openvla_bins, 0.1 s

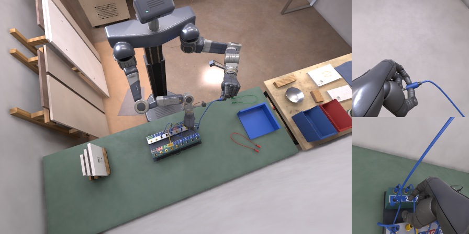R 127 69 1169, 22 43 87, -12 90 -42, 15, tips 15 26 124, 15 68 125, 6 44 74, -10 40 66, -22 39 59. L 227 -76 776, -21 95 24, 5 -24 97, 2, tips 18 -34 106, 18 -56 108, 7 -46 62, -10 -43 55, -22 -42 51. Base. Camera 2131, 1 -35 -94

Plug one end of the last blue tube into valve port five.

130 127 128 128 128 128 39 128 128 128 128 128 128 128 128 128 128 128 128 128 128 128 128 128 128 128 128 128 0 128 128 128 128 128 128 128 128 128 128 128 128 128 128 128 128 128 128
